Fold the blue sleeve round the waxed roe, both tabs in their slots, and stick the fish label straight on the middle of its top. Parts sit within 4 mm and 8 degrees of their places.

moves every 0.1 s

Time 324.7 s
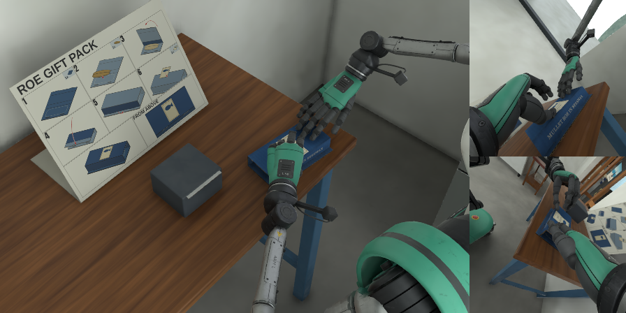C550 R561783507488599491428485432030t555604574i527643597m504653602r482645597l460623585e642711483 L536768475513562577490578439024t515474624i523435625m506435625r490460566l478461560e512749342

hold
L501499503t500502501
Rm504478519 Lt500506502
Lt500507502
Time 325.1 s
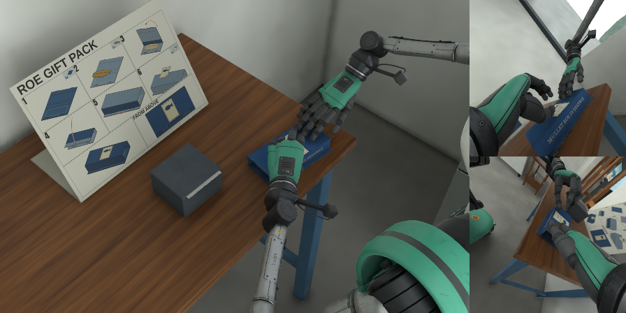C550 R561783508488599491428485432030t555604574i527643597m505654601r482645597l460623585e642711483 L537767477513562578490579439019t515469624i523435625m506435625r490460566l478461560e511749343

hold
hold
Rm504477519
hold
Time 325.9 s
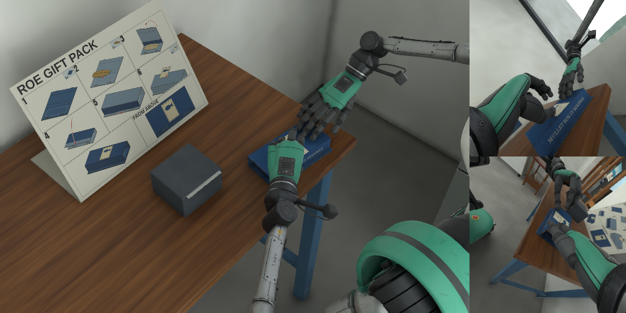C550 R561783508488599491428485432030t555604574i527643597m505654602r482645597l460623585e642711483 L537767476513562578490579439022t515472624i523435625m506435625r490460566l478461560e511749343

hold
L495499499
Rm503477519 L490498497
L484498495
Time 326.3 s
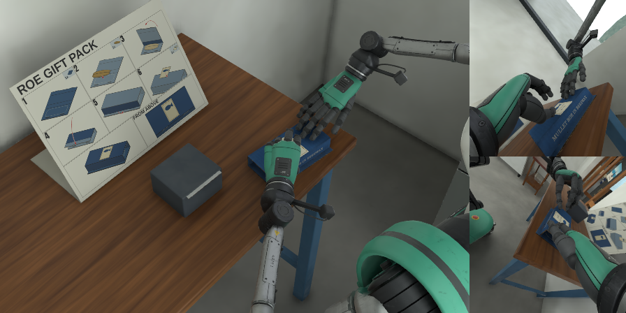C550 R561783508488599491428485432030t555604574i527643597m504654602r482645597l460623585e642711483 L534766475513562578490579439022t515472624i523435625m506435625r490460566l478461560e512749341

Rm503476520 L480499493
L477500492
L478502492
L485505495
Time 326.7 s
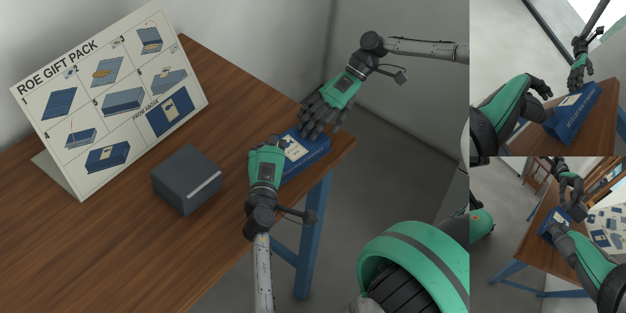C550 R561783508488599491428485432030t555604574i527643597m504653602r482645597l460623585e642711483 L525766472513561578490579439022t515472624i523435625m506435625r490460566l478461560e519754337

R503511500 L492508498
R502506500 L497509500
R501500499 L499508500
R500494499m503478518e498486502 L500504501
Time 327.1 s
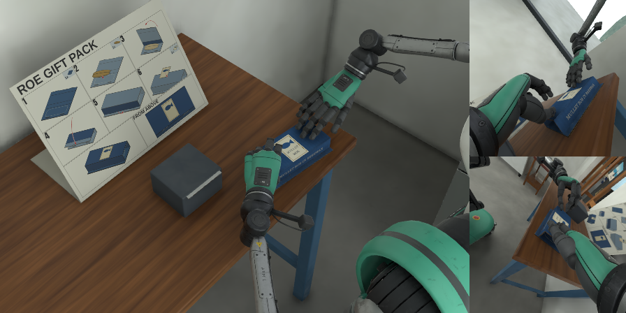C550 R560781507489599491428486432028t555604574i527643597m504649607r482645597l460623585e643710483 L524769471513561578490579439021t515471624i523435625m506435625r490460566l478461560e523757337

R499489499
R495487494503501496500m503481514
R490488489502504497500
R484491484501504498500m500493504 L500501500
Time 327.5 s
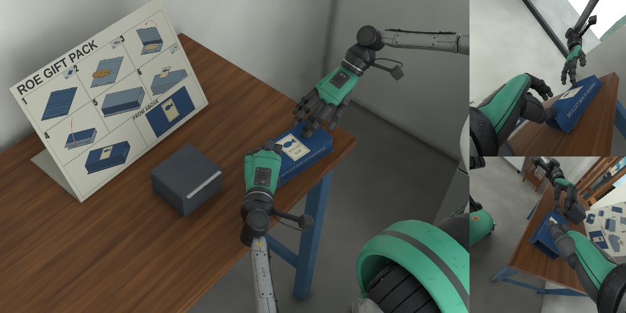C550 R558775504492599493426490434018t555604574i527643597m508630621r482645597l460623585e644705484 L524769472513561578490579439020t515470624i523435625m506435625r490460566l478461560e523757337

R479496481501503498500m499500500 Lt500503500
R478502482m499507496
R481506486m498515490 Lt500504501
R488511491m498515488e490503498 Lt500504501
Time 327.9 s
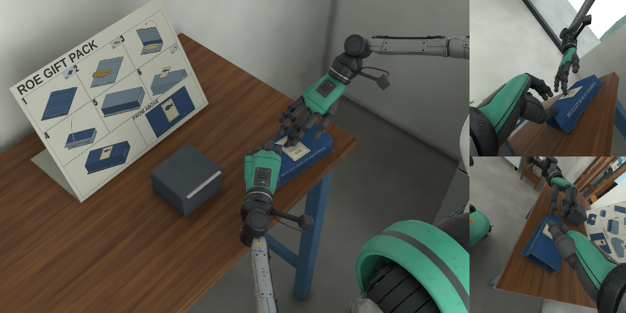C550 R550776498494600494424492435022t555604574i527643597m506638616r482645597l460623585e640705484 L524769472513561578490579439020t515470624i523435625m506435625r490460566l478461560e523757337

R495515495m498512489e494504498
R500515499 Lt500505501
R501514500m499504495
R501514498m499504496
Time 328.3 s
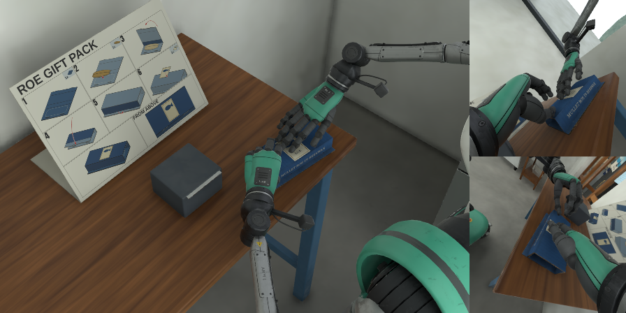C550 R549782497492599493424490436031t555604574i527643597m505655599r482645597l460623585e638708483 L524769472512561578490579439021t515471624i523435625m506435625r490460566l478461560e523757337

R502513496 Lt500505501
R504510494r501501500
R507508491m500496504r501500500 Lt501506501
R510507492i502498503m501495505r502499502
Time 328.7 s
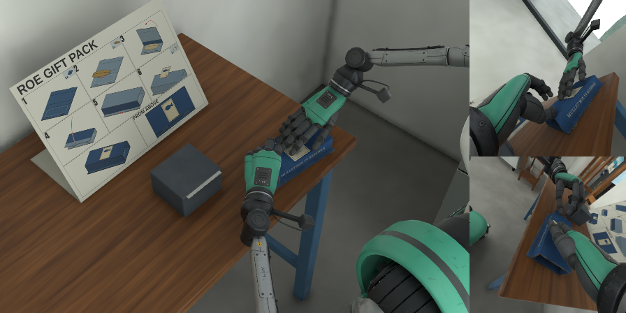C550 R551783495491599493424488437033t555604574i525646594m501658596r481648594l460623585e641709483 L524769472512561578490579439021t515470624i523435625m506435625r490460566l478461560e523757337

R512506496m503495506r502497504
R513506502i503496505m504494508r502497504
R513505506i503496505m505493509r502496506 Lt500507502
R514506509m505492510
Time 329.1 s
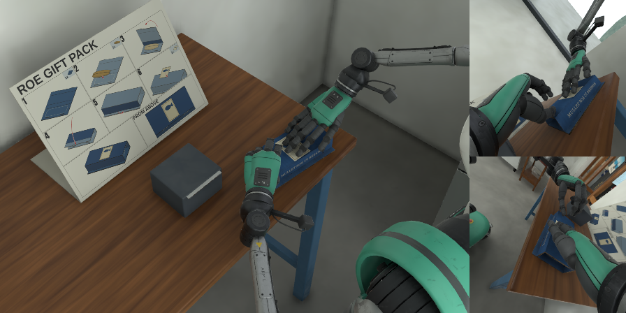C550 R554783495491599493424488436034t555604574i527646594m503658595r482648594l460623585e644709484 L524769471512561578490579439021t516471624i523435625m506435625r490460566l478461560e523757337

R513506510i501495506m504491510r501494507 Lt499507502
R509506511m502491511
R505507512m501490511 Lt499508501
R500507512i499495506m500490511r500495506e489499499
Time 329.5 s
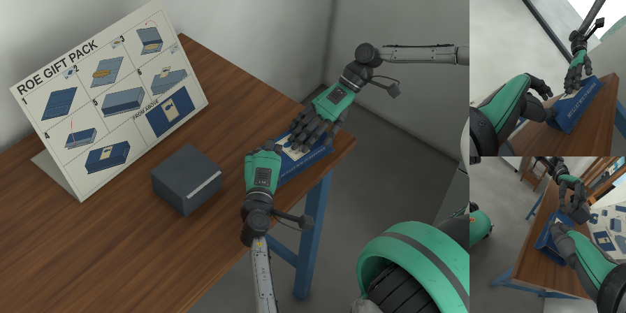C550 R556783499490599492425488435032t555604574i529645595m508657597r484646596l460623585e645709484 L524769471512561578490579440021t515471625i523435625m506435625r490460566l478461560e523757337

R497506512m499490512e486498499
R497501511i497495506m498490512r498495505e490496499
R498495508i497496505m497490512r497495505e495493500
R499489505i497496504m496490511r497496504e500489501
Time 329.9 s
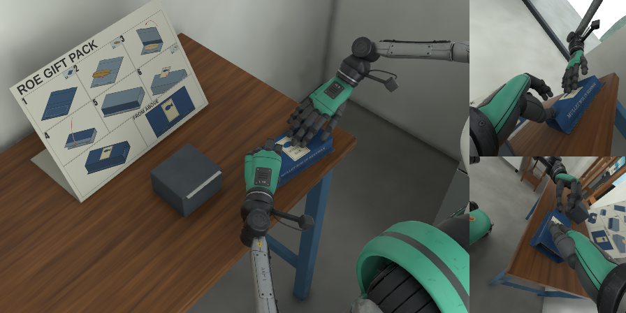C550 R555781502491599493425489435028t555604574i527641600m509652603r483642601l460623585e642708484 L524769471513561578490579439021t515471625i523435625m506435625r490460566l478461560e523757337

R500484503i498496503m496492509r498498501 Lt500508500
R505479504i500502497m495493506r500502497
R510477506i501504495m497502498r500504496
R511480507m499505494
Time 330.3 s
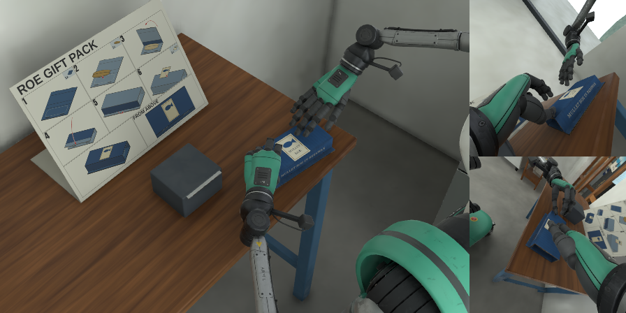C550 R558772504493600494424491435026t555604574i527642598m503647609r482644598l460623585e645704485 L524769472513561578490579439022t515472624i523435625m506435625r490460566l478461560e523757337

R509486506i500502498m501508492 Lt499508501
R505493504
Lt499508502
Rm500501499
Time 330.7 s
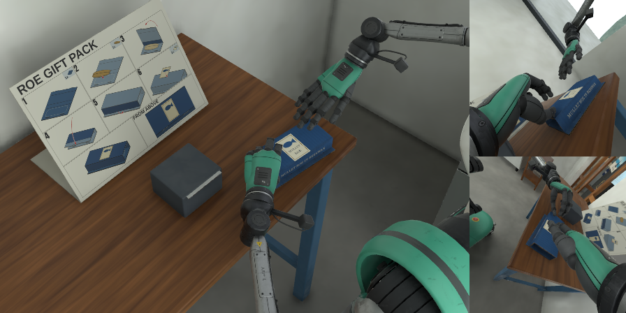C550 R560770505494600494424491435030t555604574i527643597m504653602r482645598l460623585e647702485 L524769472513561578490579439022t515472624i523435625m506435625r490460566l478461560e523757337

hold
R500500500 L500501500t499512501i500496500m500496500
R504499503 L499497499t499519500i500490500m500491500
R508497507 L499490498t500527499i500486500m500486500
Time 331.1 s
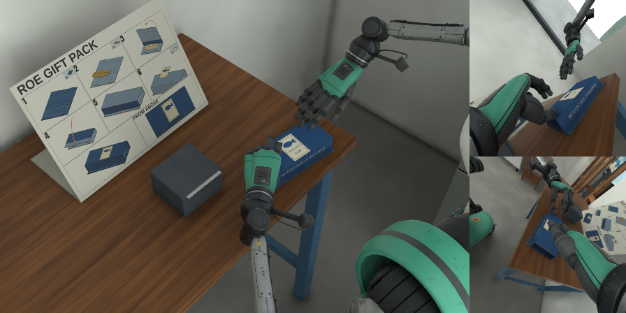C550 R561770506494600494424492435030t555604574i527643597m504654602r482645598l460623585e648702485 L524768471513561578490579439034t515477624i523428625m506429625r490460566l478461560e522756337

R516494512 L497481494t500534498i500483500m500483500
R522491517e511494501 L495474490499499500500t500536496i500483500m500482500
R527490521e512493501 L490470481498498500500t501534493i500483500m500483500
R530489522e514495500 L486469474498497501500t500514497i500483500m500483500
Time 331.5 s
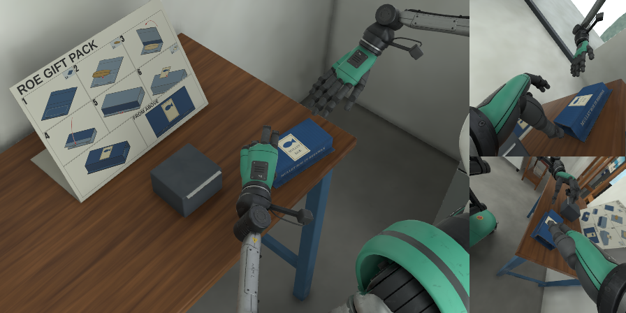C550 R570766513493600494424491435030t555604574i527643597m504654602r482645598l460623585e652700485 L521758465511563577491577437096t516519620i524406626m506406625r490460566l478461560e509744332

R529490521e512497500 L484472470497496501500t500500501m500485500
R526491520e509497500 L485475472497495500500t499492503i500494499e472436478
R519494514 L488483479497496500500t500493503i500496499e485455484
R512495509 L493489487498498500500
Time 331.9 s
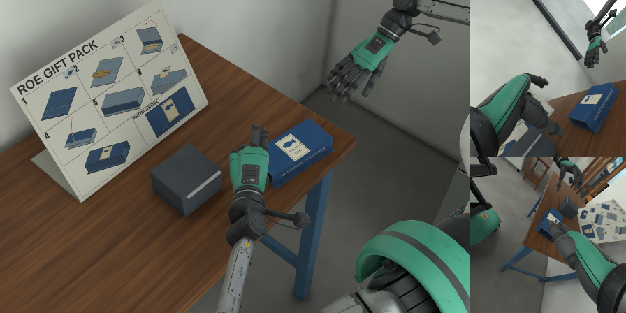C550 R579763520493600494425491435030t555604574i527643597m504654602r482645598l460623585e656699485 L515750455506567574495575434096t515514623i524395625m507394625r490460566l478461560e497720323

R505498504 L498495494
L499498498
R500500500
hold
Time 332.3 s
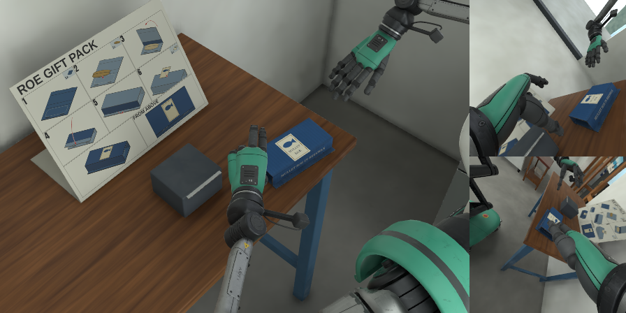C550 R580762521493600494424491435030t555604574i527643597m504654602r482645598l460623585e656699485 L515749454506567574495574433096t515512623i524394624m507394625r490460566l478461560e497718321

hold
hold
hold
R500500499 L501499499
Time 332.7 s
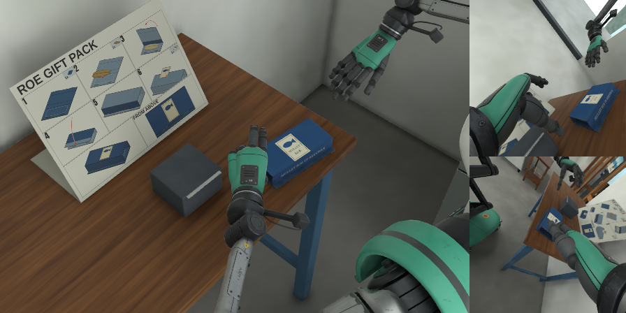C550 R580762521493600494424491435030t555604574i527643597m504654602r482645598l460623585e657699485 L515749454506567574495574433096t515512623i524394624m507394625r490460566l478461560e497718321

hold
hold
hold
R502504502
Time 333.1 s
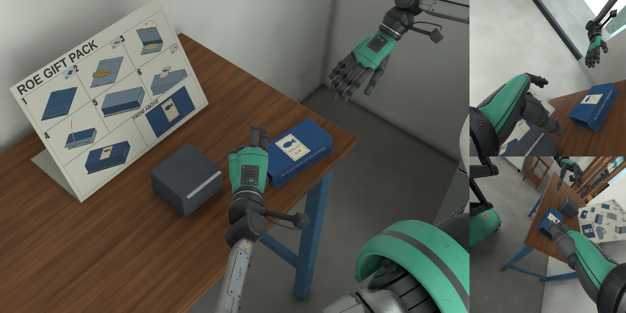C550 R580762521493600495424491435030t555604574i527643597m504654602r482645598l460623585e657699485 L515749454506567574495574433096t515512623i524394624m507394625r490460566l478461560e497717321

R504511505
R506519509
R508524512
R507521511
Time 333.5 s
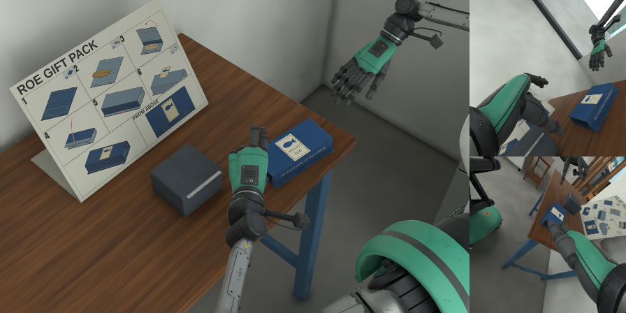C550 R583771525493600494424491435030t555604574i527643597m504654602r482645598l460623585e654703485 L515749454506567574495574433096t515512623i524394624m507394625r490460566l478461560e497717321

R505515507
R503507503
hold
R500500500
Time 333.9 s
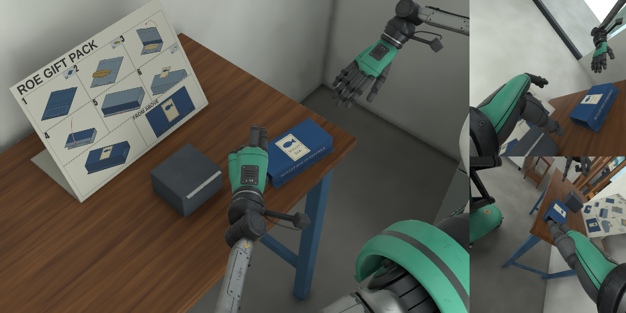C550 R584773526493600494424491435030t555604574i527643597m504654602r482645598l460623585e652705485 L515749454506567574495574433096t515512623i524394624m507394625r490460566l478461560e497717321

hold
hold
Le501503500
Le503507499
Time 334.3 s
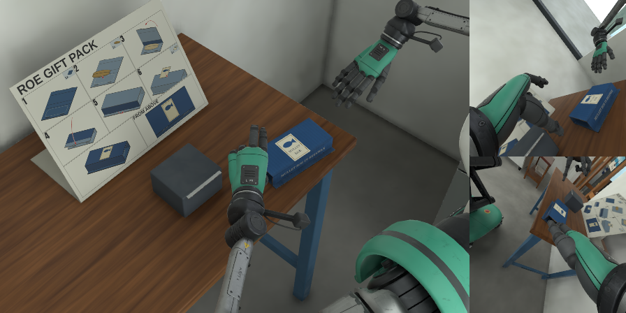C550 R584774526493600494424491435030t555604574i527643597m504654602r482645598l460623585e652705485 L515749454506567574495574433096t515512623i524394624m507394625r490460566l478461560e497718321

Le504509498
L501499501500501500500e505511498
L502500500502504500500
L494506494502506499500
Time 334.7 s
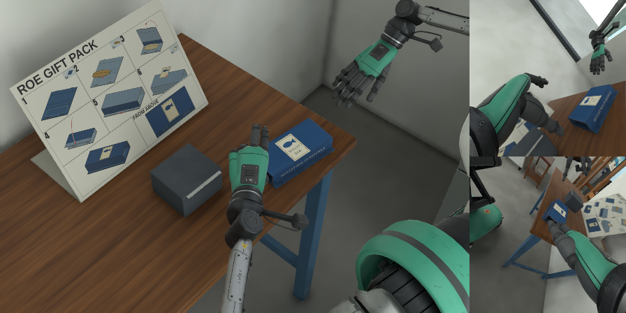C550 R584774526493600494424491435030t555604574i527643597m504654602r482645598l460623585e652705485 L515748454509566575492575435096t515512623i524394624m507394625r490460566l478461560e500724320

L483515486502509499500
L476518481504512499500
L475519479505515498500
L476517480506517498500
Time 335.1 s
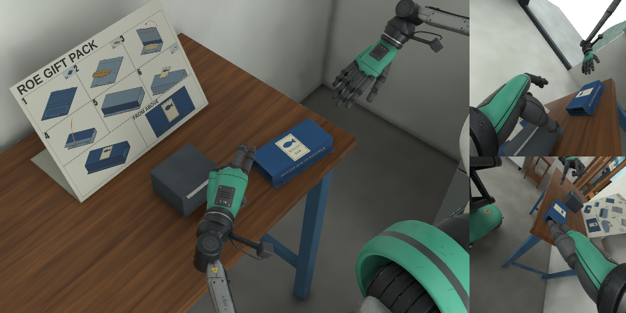C550 R584773526493600494424491435030t555604574i527643597m504654602r482645598l460623585e652705485 L506756446524561575482579441096t515512623i524394624m506394625r490460566l478461560e516745318

L481513485505514498500
L486509490504510499500
L493504495502506500500
hold
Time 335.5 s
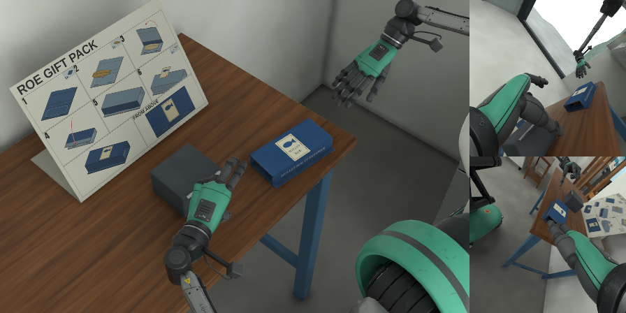C550 R584774526493600494424491435030t555604574i527643597m504654602r482645598l460623585e652705485 L501759442534557575476582448096t515512623i524394624m506394625r490460566l478461560e517749323

hold
hold
hold
hold
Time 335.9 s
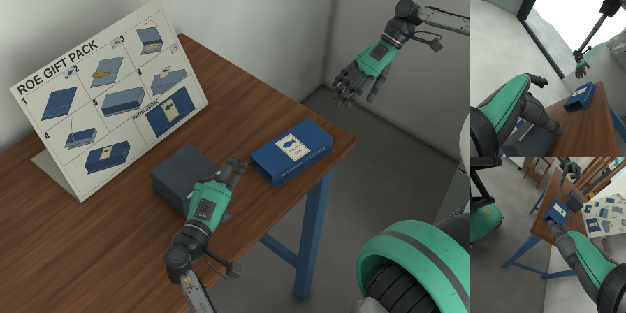C550 R584774526493600494424491435030t555604574i527643597m504654602r482645598l460623585e652705485 L502759442534558574476582448096t515512623i524394624m506394625r490460566l478461560e517748323

hold
hold
hold
hold
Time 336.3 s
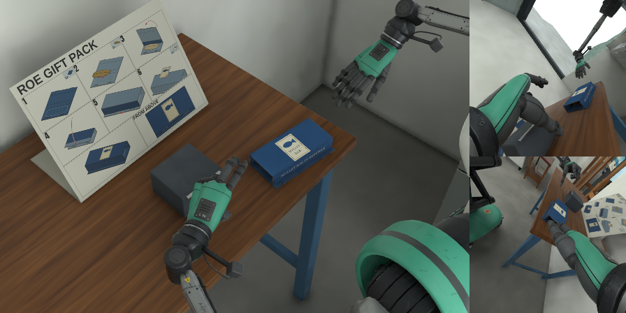C550 R584774526493600494424491435030t555604574i527643597m504654602r482645598l460623585e652705485 L502759442534558574476582448096t515512623i524394624m506394625r490460566l478461560e517748323

hold
hold
hold
hold
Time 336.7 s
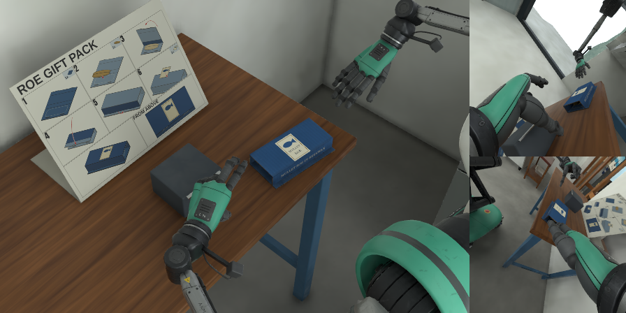C550 R584774526493600494424491435030t555604574i527643597m504654602r482645598l460623585e652705485 L502759442534558574476582448096t515512623i524394624m506394625r490460566l478461560e517748323

hold
hold
hold
hold
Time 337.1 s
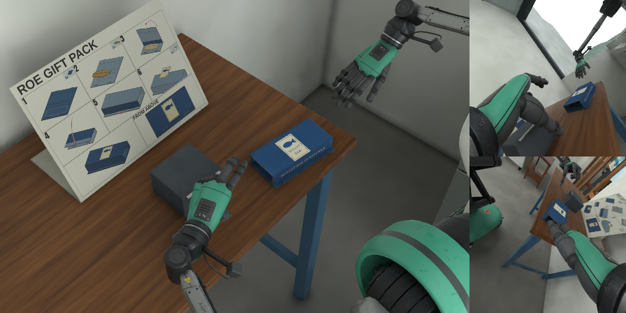C550 R584774526493600494424491435030t555604574i527643597m504654602r482645598l460623585e652705485 L502759442534558574476582448096t515512623i524394624m506394625r490460566l478461560e517748323

done
